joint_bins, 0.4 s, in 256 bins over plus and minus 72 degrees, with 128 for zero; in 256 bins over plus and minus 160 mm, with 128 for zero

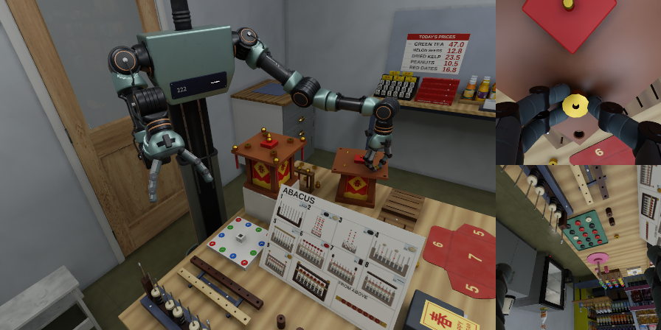R joints 19 0 127 0 -111 -90, 541 -238 398, 56 0 -83, 0 100 0, 126, tips 0 -75 146, 12 74 147, -12 74 147. L joints 42 29 46 21 -91 -124, 578 510 195, 0 0 -100, 25 97 0, 15, tips 0 16 145, 12 -16 146, -12 -16 146. Torso joints 935. Base. Camera 1142 -350 795, -76 39 -52, 50 86 -8

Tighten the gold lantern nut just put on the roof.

128 128 128 128 128 128 255 128 128 128 128 128 128 128 128 128 130 128 125 128 129 61 38 128 135 130 128 120 130 128 123 129 128 128 128 128
